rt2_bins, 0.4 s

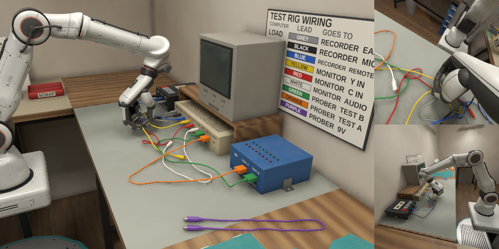R 533 -48 31, 15 -14 -98, -99 1 -16, 0, tips 25 58 154, 27 73 157, 9 62 91, -14 58 81, -31 59 73. Base. Camera 223 -1093 519, 39 83 -40, 90 -43 0

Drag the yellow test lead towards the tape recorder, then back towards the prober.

0 90 148 135 130 133 128 254 128 128 128 128 128 128 128 129 127 127 130 127 128 128 127 128 128 128
